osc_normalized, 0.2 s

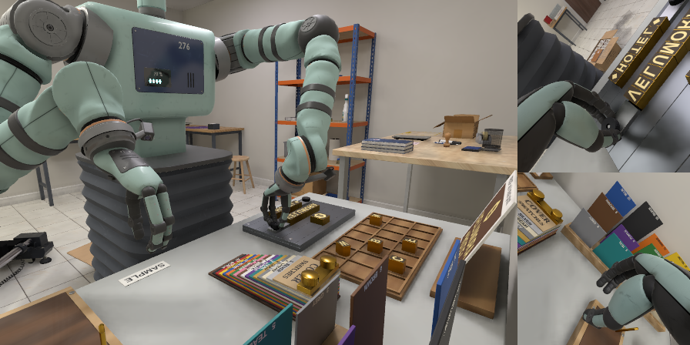R 381 -250 143, 0 0 -100, 100 0 0, 33, tips 12 16 104, 18 62 105, 4 62 105. L 323 97 37, 0 0 -100, 98 -17 0, 15, tips 13 -25 104, 20 -52 105, 6 -54 105. Base. Camera 714 -420 303, -64 74 -22, 76 65 0

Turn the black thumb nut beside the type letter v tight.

[0.000, 0.000, 0.000, 0.000, 0.000, 0.000, 0.16, 0.000, 0.000, 0.000, 0.000, 0.000, 0.000, 0.000, 0.000, 0.000, 0.000, 0.002, 0.000, 0.000, 0.000, 0.000, 0.98, 0.000, 0.067, 0.031, 0.005, -0.030, 0.012, -0.002, -0.031, 0.012, 0.000, 0.000, 0.000]
